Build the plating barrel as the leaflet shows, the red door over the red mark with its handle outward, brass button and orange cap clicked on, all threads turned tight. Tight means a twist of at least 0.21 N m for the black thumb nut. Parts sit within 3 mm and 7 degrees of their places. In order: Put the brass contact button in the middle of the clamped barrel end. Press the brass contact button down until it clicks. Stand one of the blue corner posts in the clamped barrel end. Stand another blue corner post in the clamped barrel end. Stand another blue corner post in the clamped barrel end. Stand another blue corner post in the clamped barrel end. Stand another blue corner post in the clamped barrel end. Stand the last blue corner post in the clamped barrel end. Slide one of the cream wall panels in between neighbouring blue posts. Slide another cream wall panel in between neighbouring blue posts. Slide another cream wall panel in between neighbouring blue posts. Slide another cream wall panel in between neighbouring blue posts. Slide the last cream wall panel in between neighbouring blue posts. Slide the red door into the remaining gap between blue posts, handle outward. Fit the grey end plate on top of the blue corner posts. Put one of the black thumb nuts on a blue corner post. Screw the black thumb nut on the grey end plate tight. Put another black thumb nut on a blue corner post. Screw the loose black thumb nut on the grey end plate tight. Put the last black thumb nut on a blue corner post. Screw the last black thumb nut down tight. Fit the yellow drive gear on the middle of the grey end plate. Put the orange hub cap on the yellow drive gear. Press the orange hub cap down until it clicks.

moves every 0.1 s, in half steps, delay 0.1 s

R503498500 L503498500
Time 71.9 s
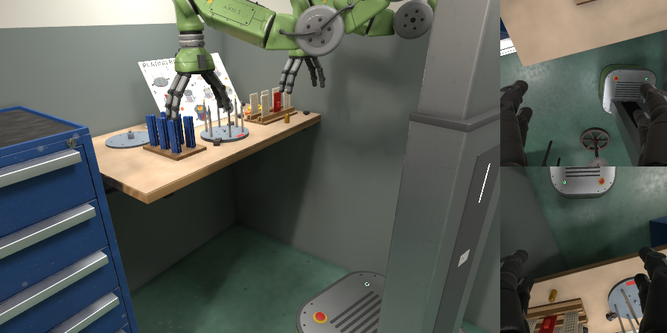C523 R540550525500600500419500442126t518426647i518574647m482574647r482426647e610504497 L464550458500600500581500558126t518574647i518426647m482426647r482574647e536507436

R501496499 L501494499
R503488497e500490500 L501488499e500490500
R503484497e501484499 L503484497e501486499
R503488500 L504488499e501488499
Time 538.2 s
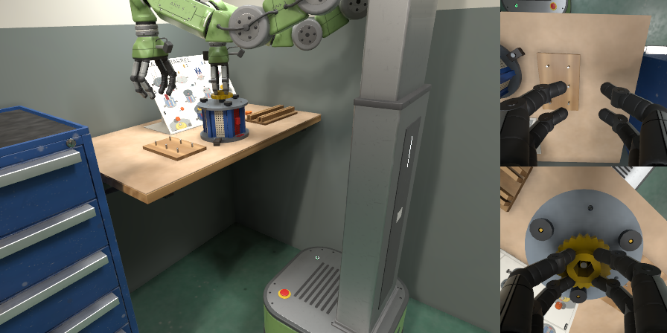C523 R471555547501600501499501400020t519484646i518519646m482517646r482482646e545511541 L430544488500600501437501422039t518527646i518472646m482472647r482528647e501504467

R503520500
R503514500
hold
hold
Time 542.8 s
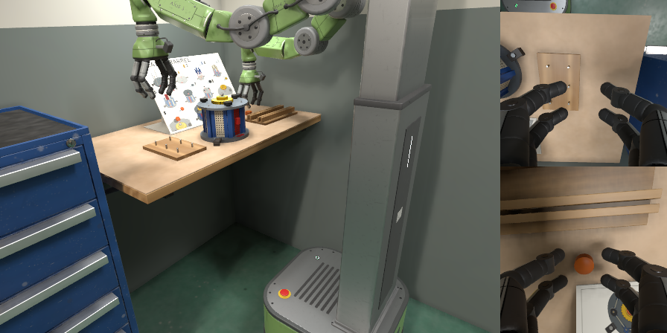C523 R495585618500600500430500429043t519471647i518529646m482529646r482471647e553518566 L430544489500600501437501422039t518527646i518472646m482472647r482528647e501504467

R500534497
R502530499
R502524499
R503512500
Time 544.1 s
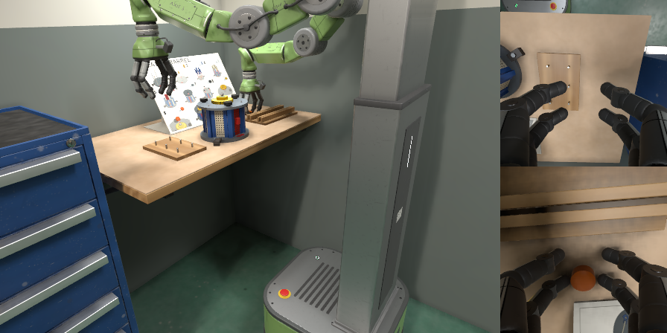C523 R495593618500600500430500429043t519471647i518529646m482525647r482476648e552518567 L430544489500600501437500422039t518527646i518472646m482472647r482528647e501504467

Rm500493499r500507499
Rm500493499r500507499
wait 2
R503492500
R503480497
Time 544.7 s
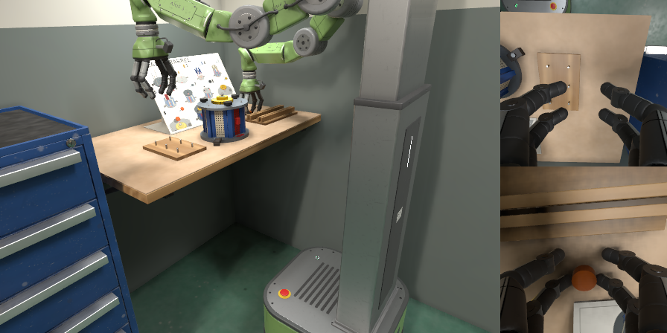C523 R495593618500600500430500429043t519471647i518529646m482522648r482478648e552518567 L430544489500600501437500422039t518527646i518472646m482472647r482528647e501504467

R498454488
R494426474
R487406449
R480400424
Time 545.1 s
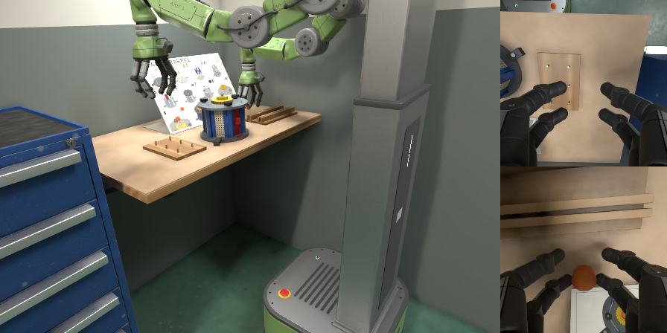C523 R494582614500600500430500429043t519471647i518529646m482522648r482478648e554519565 L430544489500600501437500422039t518527646i518472646m482472647r482528647e501504467

R471398400
R467398385
R465402379
R464412378
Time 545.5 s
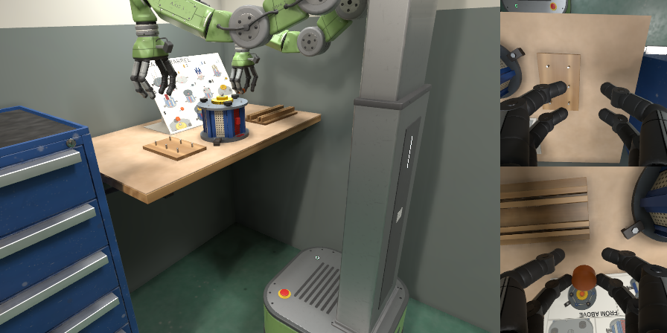C523 R488561594500600501430500429043t519471647i518529646m482522648r482478648e554518557 L430544489500600501437500422039t518527646i518472646m482472647r482528647e501504467

R464436378
R465458379
R466480381
R466492381
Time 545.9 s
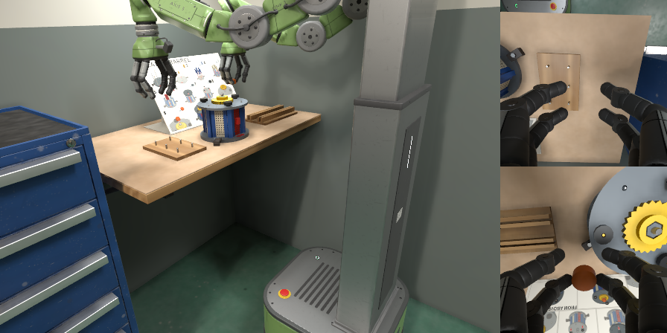C523 R481549569500600501430501429043t519471647i518529646m482522648r482478648e551513549 L430544489500600501437500422039t518527646i518472646m482472647r482528647e501504467

R469498391
R475500408
R484500436
R492498461
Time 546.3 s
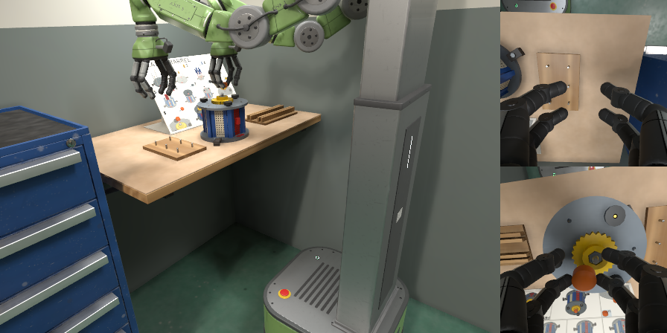C523 R474549548501600501430501429043t519471647i518529646m482522648r482478648e547513542 L430544488500600501437501422039t518527646i518472646m482472647r482528647e501504467

R498498481
hold
hold
hold
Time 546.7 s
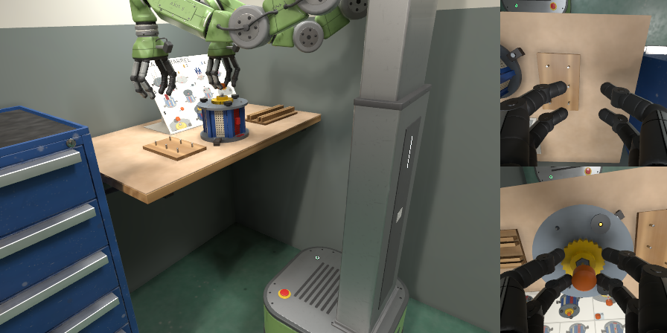C523 R473549544500600500430500429043t519471647i518529646m482522648r482478648e546513540 L430544489500600501437501422039t518527646i518472646m482472647r482528647e501504467

hold
hold
R504498502
hold
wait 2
